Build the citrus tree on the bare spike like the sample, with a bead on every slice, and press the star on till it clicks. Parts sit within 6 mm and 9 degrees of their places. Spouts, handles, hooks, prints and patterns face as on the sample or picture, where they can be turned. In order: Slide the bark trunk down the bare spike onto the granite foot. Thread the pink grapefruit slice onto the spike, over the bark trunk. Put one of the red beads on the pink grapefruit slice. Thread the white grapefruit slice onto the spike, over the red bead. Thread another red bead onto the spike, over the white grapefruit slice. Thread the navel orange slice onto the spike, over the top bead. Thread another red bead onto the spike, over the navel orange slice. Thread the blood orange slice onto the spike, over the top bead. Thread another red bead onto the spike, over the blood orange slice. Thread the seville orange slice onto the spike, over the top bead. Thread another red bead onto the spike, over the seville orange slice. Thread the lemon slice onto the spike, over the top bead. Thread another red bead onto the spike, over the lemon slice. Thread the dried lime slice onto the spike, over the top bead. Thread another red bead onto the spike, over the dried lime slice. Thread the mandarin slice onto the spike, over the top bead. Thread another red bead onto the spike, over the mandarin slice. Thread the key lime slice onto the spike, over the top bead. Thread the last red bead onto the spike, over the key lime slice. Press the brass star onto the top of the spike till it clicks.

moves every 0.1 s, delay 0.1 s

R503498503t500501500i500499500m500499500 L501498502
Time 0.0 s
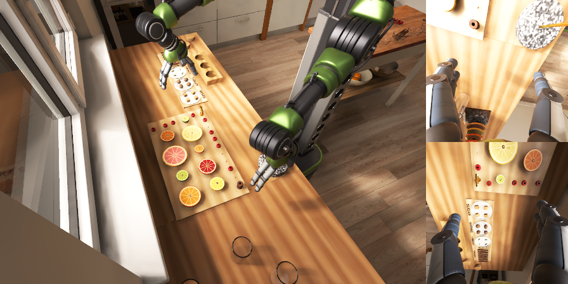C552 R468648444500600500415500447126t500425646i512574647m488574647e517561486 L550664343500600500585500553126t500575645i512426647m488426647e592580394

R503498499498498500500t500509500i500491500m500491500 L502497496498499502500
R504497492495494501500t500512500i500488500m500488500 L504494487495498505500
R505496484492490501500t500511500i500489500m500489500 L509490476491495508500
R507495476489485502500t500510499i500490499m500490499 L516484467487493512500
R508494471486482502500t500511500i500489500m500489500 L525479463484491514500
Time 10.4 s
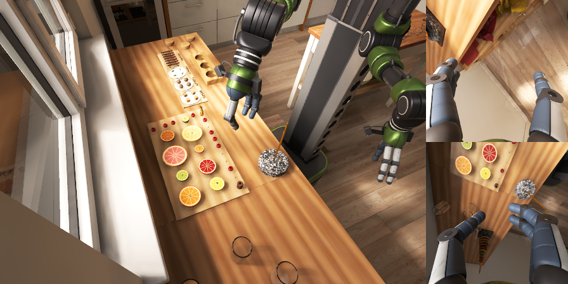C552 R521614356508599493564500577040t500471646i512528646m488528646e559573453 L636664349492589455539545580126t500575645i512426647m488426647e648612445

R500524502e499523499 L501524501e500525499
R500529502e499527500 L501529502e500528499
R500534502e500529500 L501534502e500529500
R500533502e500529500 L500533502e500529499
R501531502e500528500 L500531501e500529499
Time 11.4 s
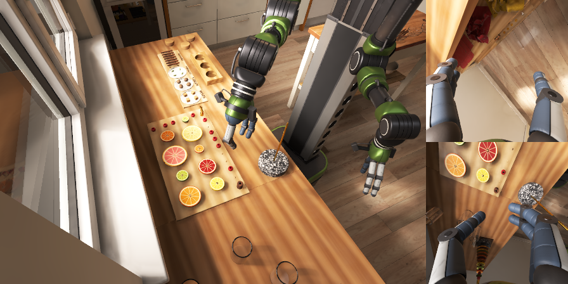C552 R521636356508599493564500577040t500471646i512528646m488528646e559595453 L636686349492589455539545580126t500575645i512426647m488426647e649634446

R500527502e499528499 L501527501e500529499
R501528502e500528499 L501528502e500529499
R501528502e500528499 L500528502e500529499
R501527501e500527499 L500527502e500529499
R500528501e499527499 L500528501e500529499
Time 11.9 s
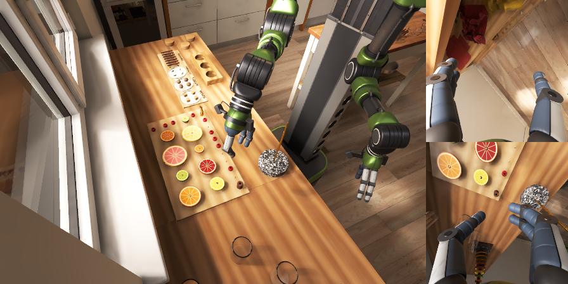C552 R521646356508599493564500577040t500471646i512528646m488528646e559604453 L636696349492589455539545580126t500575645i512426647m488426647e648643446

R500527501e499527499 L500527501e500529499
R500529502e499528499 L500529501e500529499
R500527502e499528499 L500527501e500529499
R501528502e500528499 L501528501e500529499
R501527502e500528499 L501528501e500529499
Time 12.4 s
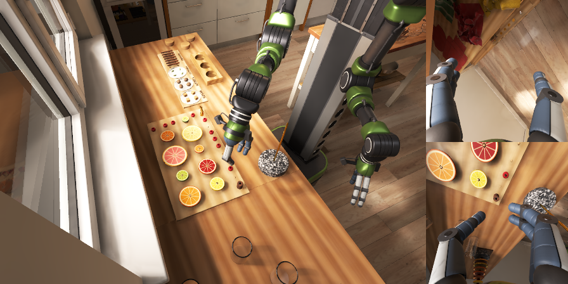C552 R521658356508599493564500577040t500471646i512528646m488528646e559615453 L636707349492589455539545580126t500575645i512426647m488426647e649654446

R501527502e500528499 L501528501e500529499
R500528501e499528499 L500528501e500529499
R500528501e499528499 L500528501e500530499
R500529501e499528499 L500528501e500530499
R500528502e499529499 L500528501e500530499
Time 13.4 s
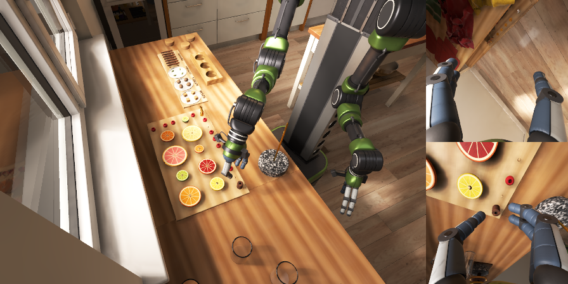C552 R521679356508599493564500577040t500471646i512528646m488528646e559638453 L636729349492589455539545580126t500575645i512426647m488426647e648676445

L501505501
hold
hold
hold
hold
hold
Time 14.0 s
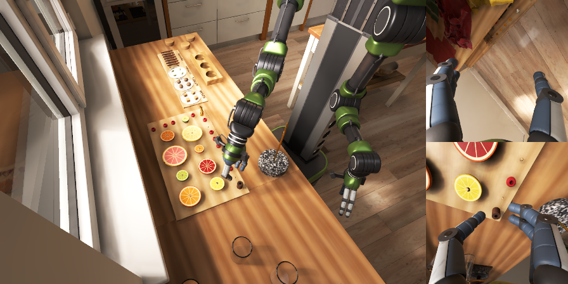C552 R521682356508599493564500577040t500471646i512528646m488528646e559641453 L636732349492589455539545580126t500575645i512426647m488426647e648680445

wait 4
R510502490t500505500i500495500m500495500
R518507481
R519517480t500505500
R513528487t500505500i500495500m500495500
R506531496t500505500i500495500m500495500
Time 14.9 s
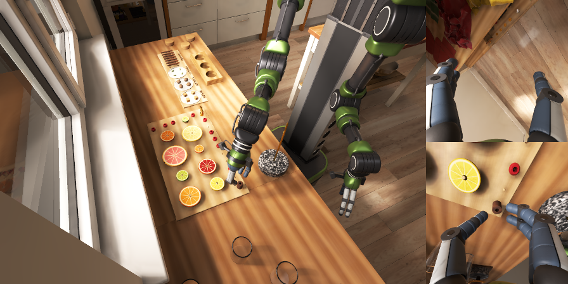C552 R525685351508599494564500577030t500476646i512523646m488523646e560638450 L636732349492589455539545580126t500575645i512426647m488426647e648680445

R502528500t500505500
R501519502t500505500i500495500m500495500
Rt500505500i500495500m500495500
Rt500505500
Rt500505500i500495500m500495500
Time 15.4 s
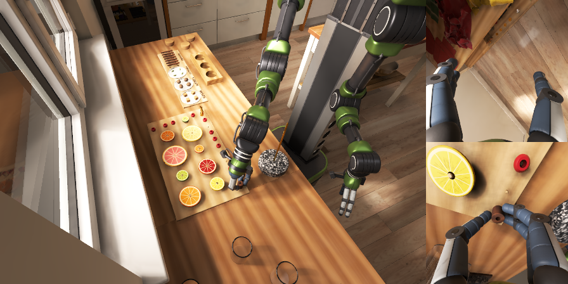C552 R526694350508599493564500577016t500483646i512517646m488517647e561638450 L636732349492589455539545580126t500575645i512426647m488426647e648680445

Rt500501500i500495500m500495500
R500497502i500498500m500500499
R500487502t500505498i500498499m500498499
R502473502t500509497i500497498m500496498
R507455506
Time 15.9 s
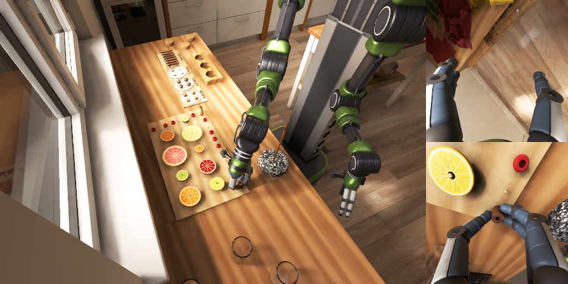C552 R526692350508599493564500577013t500484646i512514647m488515646e561638450 L636732349492589455539545580126t500575645i512426647m488426647e648680445

R514442511500499499500i500495498
R522435517500498499500m500495498
R527433521500497500500t500506498
R531433524500497500500
R532433525500497500500
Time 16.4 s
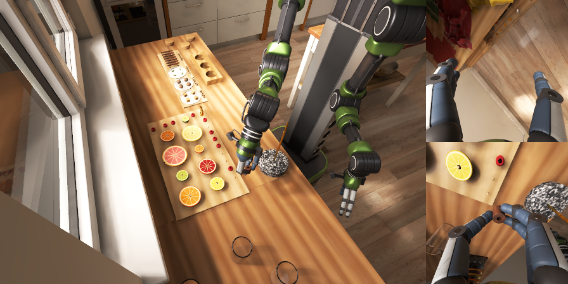C552 R533668356508599493563501578012t500486645i512515646m488515646e564642451 L636732349492589455539545580126t500575645i512426647m488426647e648680445

R533433525501497500500
R533433525501497500500
R533432525501497500500
R532433525501497499500
R534438526
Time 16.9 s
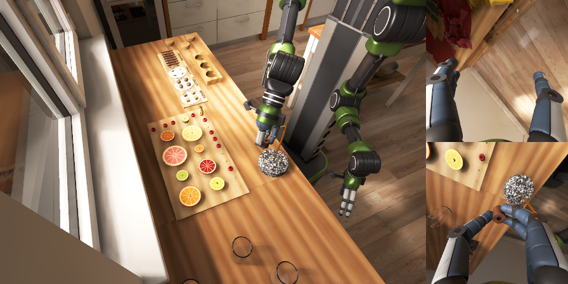C552 R545643365508599493560501580012t500486645i512515646m488515646e568640449 L636732349492589455539545580126t500575645i512426647m488426647e648680445

R535446527501497499500
R535461527
R534474525
R528487521
R522494517500500500500
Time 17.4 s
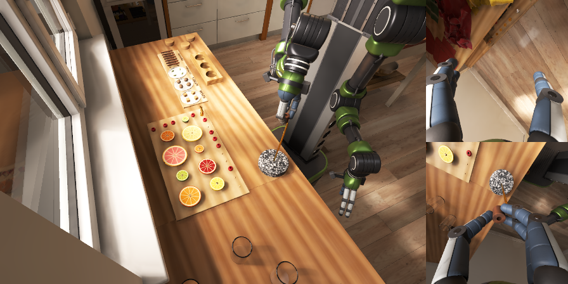C552 R558628374509599494558500582012t500486645i512515646m488515646e573638447 L636732349492589455539545580126t500575645i512426647m488426647e648680445

R513498511
R507499507
hold
hold
hold
hold
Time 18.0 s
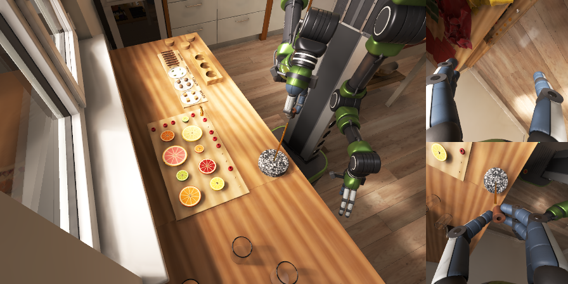C552 R561627376509599494558500582012t500486645i512515646m488515646e575639447 L636732349492589455539545580126t500575645i512426647m488426647e648680445

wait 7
R499504499t500505498m500496499
R497509498t500504498i500495498
R497512498t500503499m500497500
R498513499i500496499
R500515500m500497499
R500518501i500497499
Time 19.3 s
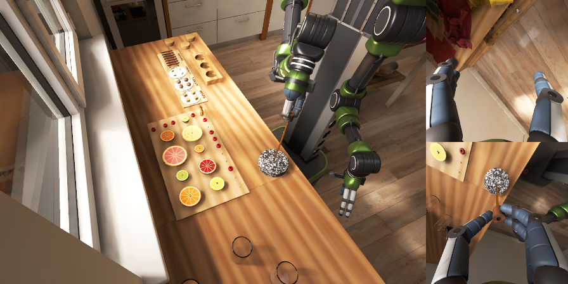C552 R561631375509599494558500582012t500486645i512514646m488515647e575641448 L636732349492589455539545580126t500575645i512426647m488426647e648680445

R500525502498500497500
R500533502495500493500
R499544503492500489500
R498553503489500486500t500503499
R498560503490500487500
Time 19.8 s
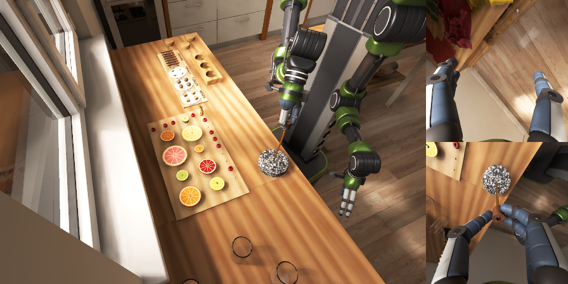C552 R561643375516598489558500582012t500485646i512515646m488515646e573651457 L636732349492589455539545580126t500575645i512426647m488426647e648680445

R500564502493500490500
R501567502496500494500
R501569502
R501569502
R500567501
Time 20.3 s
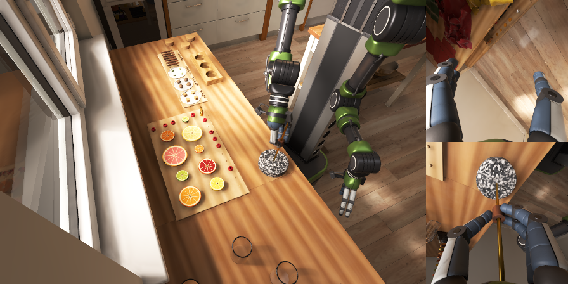C552 R560665375526595482558500582012t500485646i512514646m488515647e573661469 L636732349492589455539545580126t500575645i512426647m488426647e648680445

R500558501
R500546501
R501529502
R501516502
hold
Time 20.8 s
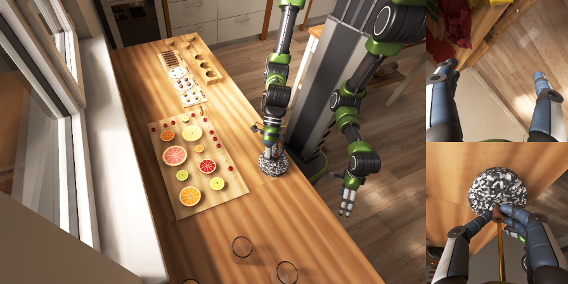C552 R560687375526595482558500582012t500485646i512514646m488515647e575667477 L636732349492589455539545580126t500575645i512426647m488426647e648680445

hold
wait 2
R500498501t500503499i500498499m500498499
R499496502t500501500i500499500m500499500
R495490507t500499500i500501500m500501500
R487484513t500498500i500502500m500502500
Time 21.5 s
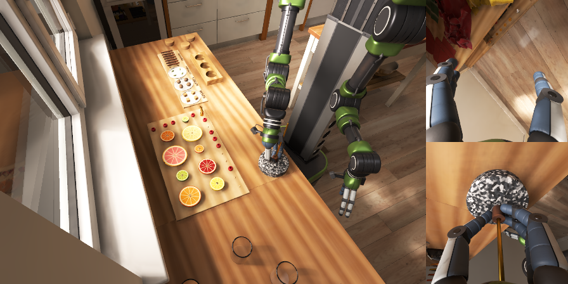C552 R560688375526595482558500582013t500485646i512515646m488515647e575668478 L636732349492589455539545580126t500575645i512426647m488426647e648680445

R471485520500501500500t500496500i500504500m500503500
R455490523501503501500t500496499i500505500m500504499
R441496519501505501500t500488500i500512501m500511500
R433499513502507502500t500481500i500519501m500519500
R429500507502509502500t500475500i500526500m500525500
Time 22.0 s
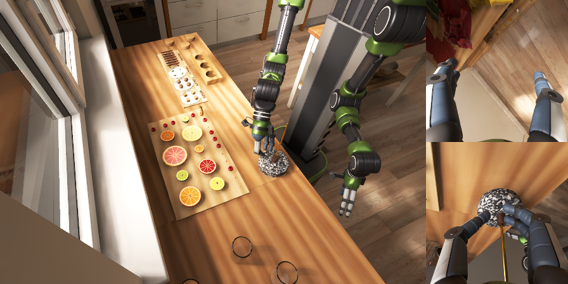C552 R546684382525595481560500580030t500476646i512522647m488523647e569668479 L636732349492589455539545580126t500575645i512426647m488426647e648680445

R428501504503510503500t500473500i500529500m500528500
R427500502503510503500t500472500i500529500m500529500
R427500502503510503500t500474500i500525500m500525500
R427500502502511503500t500482499i500517499m500517499
R427501503502511503500m500509499
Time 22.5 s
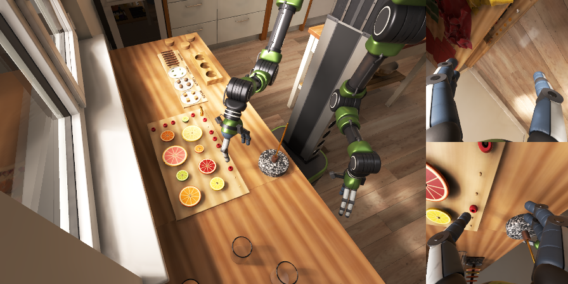C552 R521685383521596482569499573102t500440646i512559648m488559648e560663476 L636732349492589455539545580126t500575645i512426647m488426647e648680445

R427501503502511503500i500504499
R427501503502510503500
R428500502502510503500
R429500502502510503500
R432500502502510503500
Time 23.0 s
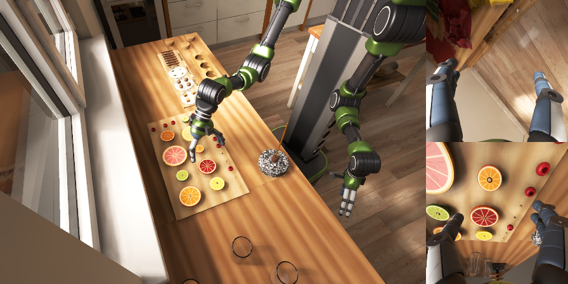C552 R493686383515597483578499562120t500431645i512568647m488568647e548654471 L636732349492589455539545580126t500575645i512426647m488426647e648680445

R437500502502509503500
R446500502502508503500
R455499502502507503500
R466499502501505502500
R476499502501504502500
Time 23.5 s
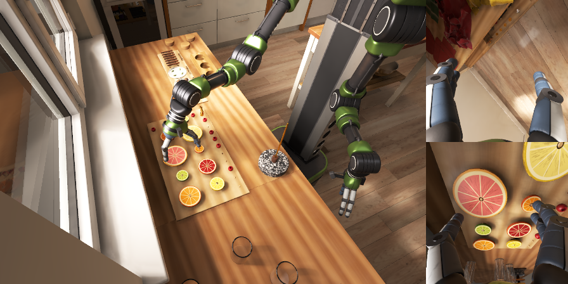C552 R469686383511598485585499553120t500431645i512568647m488568647e535639466 L636732349492589455539545580126t500575645i512426647m488426647e648680445

R486499502
hold
hold
hold
hold
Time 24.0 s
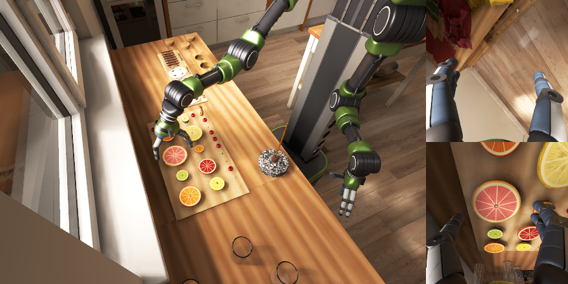C552 R463686383508599485587500550120t500431645i512568647m488568647e532634464 L636732349492589455539545580126t500575645i512426647m488426647e648680445

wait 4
R501510501t500505500i500495500m500495500
R501519501
R501523501t500505500i500495500m500495500
R500520501t500505500i500495500m500495500
Rt500505500i500495500m500495500
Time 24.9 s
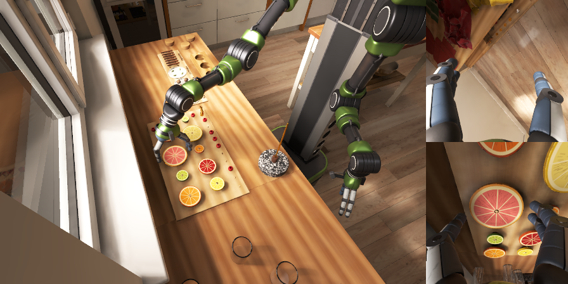C552 R463691383509599485587500550109t500436645i512563647m488563647e532634464 L636732349492589455539545580126t500575645i512426647m488426647e648680445

R500506502t500505500i500495500m500495500
Rt500505500i500495500m500495500
R501500502t500505500i500495500m500495500
Rt500505500i500495500m500495500
Rt500502500i500495500m500495500
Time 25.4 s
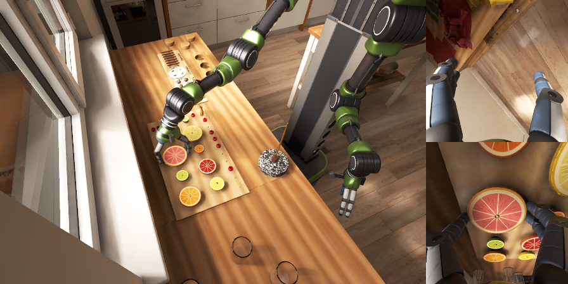C552 R463694383508599485587500550094t500444645i512555646m488555646e532634464 L636732349492589455539545580126t500575645i512426647m488426647e648680445

R501499501t500499500i500495500m500501500
Rt500503500i500498500m500498500
Rt500507501i500498501m500497501
R501497501
R501486501i500497501m500496501
R504472501i500495500m500495500
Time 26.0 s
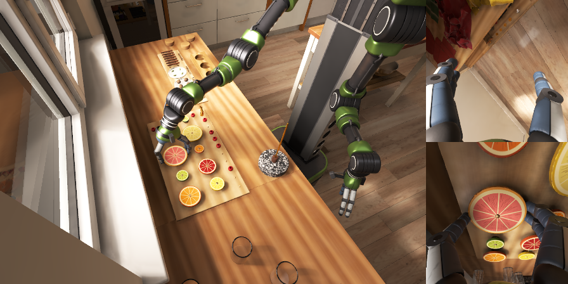C552 R463693383508599485587500550092t500446646i512554647m488555647e532634464 L636732349492589455539545580126t500575645i512426647m488426647e648680445

R517459500499498500500t500504500
R532451499500495500500m500495500
R548451498500492500500
R557452497500490500500
R563454497500490499500
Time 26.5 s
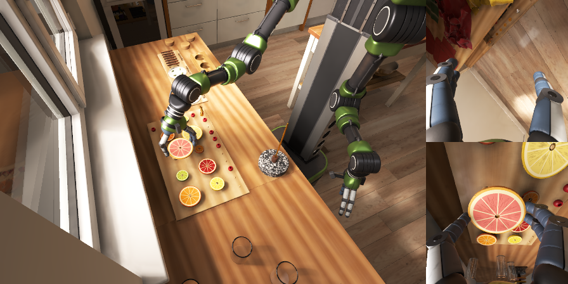C552 R472678382509598485584501554090t500446645i512553647m488554647e536639465 L636732349492589455539545580126t500575645i512426647m488426647e648680445

R566455497500490499500
R567456497500489499500
R567457497501489499500
R567457496501489499500
R567457496501489500500
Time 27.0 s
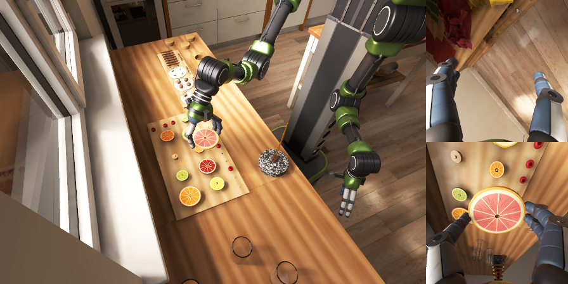C552 R497662381511598486576501565090t500446645i512552647m488554647e546646464 L636732349492589455539545580126t500575645i512426647m488426647e648680445

R566456497500489500500
R566456497500489500500
R566457497500489499500
R567458497500490499500
R567462496500491499500
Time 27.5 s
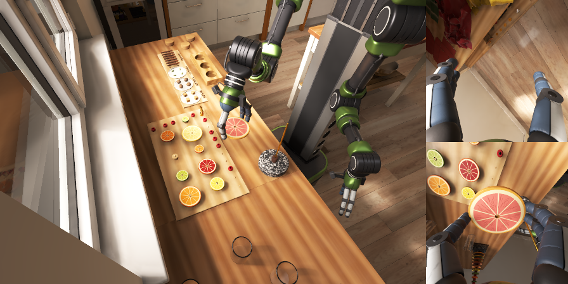C552 R522645379512598488566501575090t500446645i512552647m488554647e554646459 L636732349492589455539545580126t500575645i512426647m488426647e648680445

R568467496500492499500
R567475496500493500500
R565482497
R559489498500497500500
R551494498
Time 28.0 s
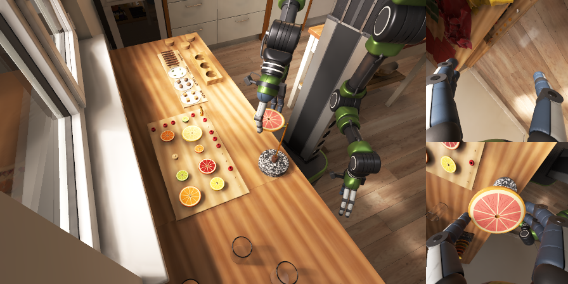C552 R547635377513598489559501581090t500446645i512552647m488554647e565644453 L636732349492589455539545580126t500575645i512426647m488426647e648680445

R539498499
R528499500500499499500
R517499501
R509499501
hold
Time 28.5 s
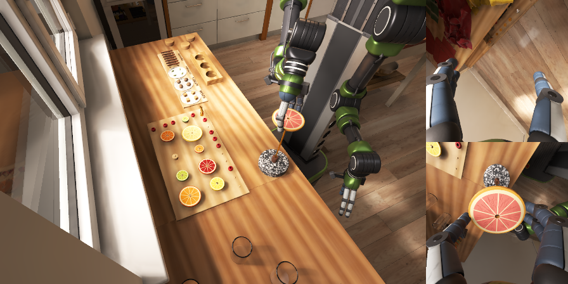C552 R561634376514598490558500582090t500446645i512552647m488554647e573645451 L636732349492589455539545580126t500575645i512426647m488426647e648680445

hold
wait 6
R500502501
R500506501
R500511501
R500515502
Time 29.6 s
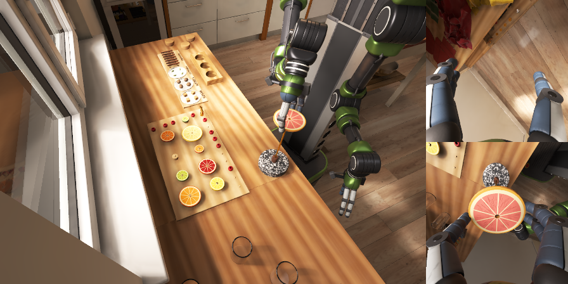C552 R561634376514598490557500582090t500446645i512552647m488554647e573645452 L636732349492589455539545580126t500575645i512426647m488426647e648680445

R499521502499500498500
R499528502497500496500
R499538502495500493500
R499546502493500490500
R499554503493500491500
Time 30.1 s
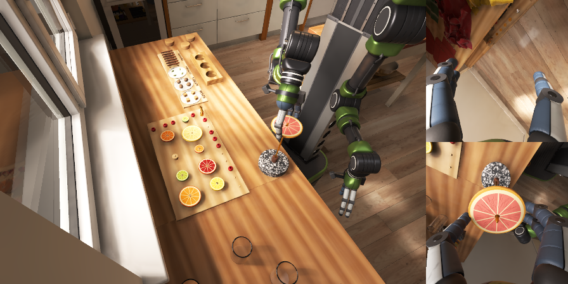C552 R561643376518598488557500582090t500446645i512552647m488554647e573650456 L636732349492589455539545580126t500575645i512426647m488426647e648680445

R499558503495500493500
R500560502
R501561502
R501561502
R501559502
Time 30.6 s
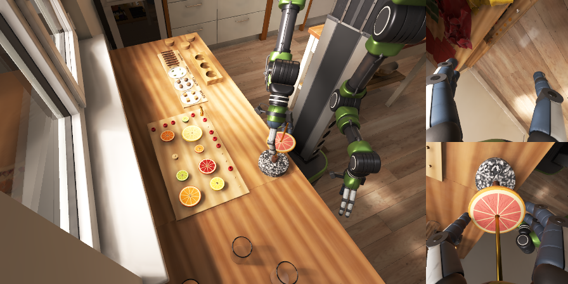C552 R560665376526595482557500582090t500446645i512552647m488554647e573662469 L636732349492589455539545580126t500575645i512426647m488426647e648680445

R500551502
R500540502499501500500
R500525501
hold
hold
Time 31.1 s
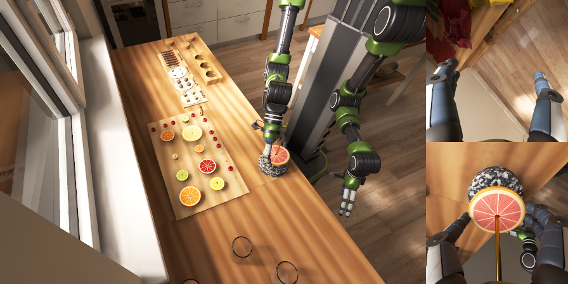C552 R561684376526595482558500582090t500446645i512552647m488554647e575667477 L636732349492589455539545580126t500575645i512426647m488426647e648680445

hold
hold
R500498502t500503500i500498500m500498500
R499496502t500501500i500499500m500499500
R496489504t500499500i500501500m500501500
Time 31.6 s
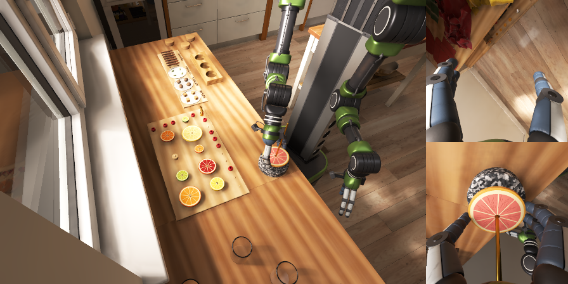C552 R561685376526595481558500581090t500446645i512552647m488554647e575668477 L636732349492589455539545580126t500575645i512426647m488426647e648680445

R493482506t500498500i500502500m500502500
R493483506t500497500i500504500m500504500
Rt500496500i500505500m500505500
Rt500492500i500508500m500507500
R500497502t500494500
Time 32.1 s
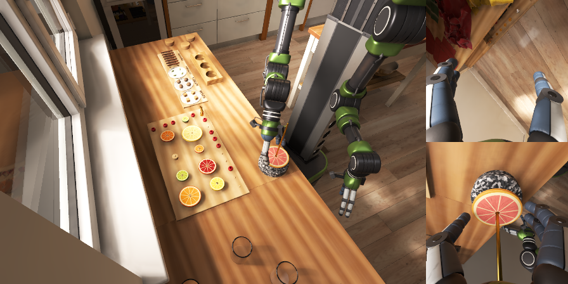C552 R559681377526595481558500581097t500443645i512556647m488557647e574667477 L636732349492589455539545580126t500575645i512426647m488426647e648680445

hold
hold
hold
R489499508t500504500i500496500m500496500
R475500515t500512500i500488500m500488500
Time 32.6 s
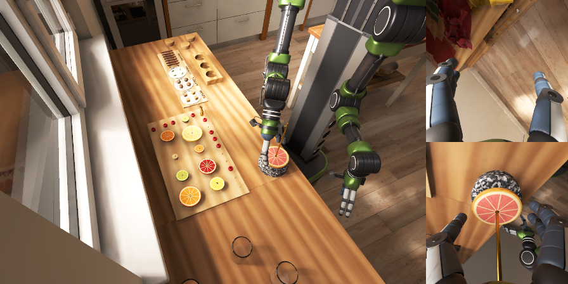C552 R558680378526595481558500581108t500437645i512562647m488562647e574667477 L636732349492589455539545580126t500575645i512426647m488426647e648680445

R458502524502503501500t500512500i500488500
R445504530504507503500t500512500i500488500m500488500
R437506534507512505500t500512500i500488500m500488500
R433508535508515507500t500512500i500488500m500488500
R432509536510517508500t500512500i500488500m500488500
